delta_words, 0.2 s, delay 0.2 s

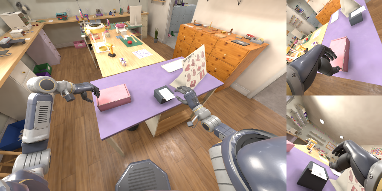R 218 457 411, -42 47 78, -23 -88 41, 30, tips 15 24 124, 21 69 126, 4 70 125, -12 70 122, -27 73 109. L -297 446 367, 4 100 7, -58 8 -81, 30, tips 15 -24 124, 21 -69 125, 4 -70 125, -12 -70 122, -28 -71 109. Base. Head -10 49. Camera 1428, 0 75 66, 100 0 0

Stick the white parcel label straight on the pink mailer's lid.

R left 1 down 1 away 2 tipaway 0 close 1t500500500i500500500m500500500r500500500l500501500 L left 1 down 1 away 2 tipaway 0 open 1t500500500i500500500m500500500r500500500l500500500 B489502483 E501500
